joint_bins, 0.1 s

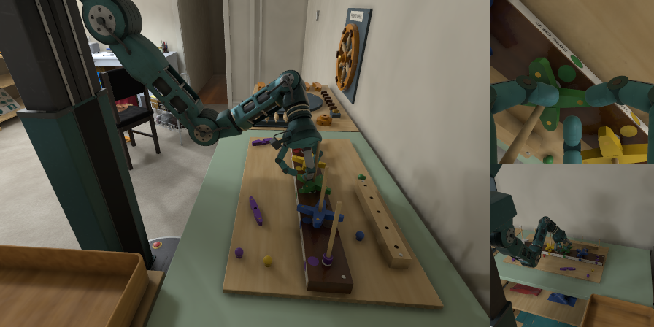R joints -3 30 94 -48 -101 -120, 561 -79 78, 12 -14 -98, -23 96 -16, 29, tips 0 -23 136, 20 11 136, -20 12 136. Torso joints 618. Base. Camera 476 -694 476, -10 85 -51, 99 11 -1

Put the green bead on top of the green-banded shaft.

128 133 133 126 121 120 40 128 128 128 128 128 128 128 128 128 128 128 128 128
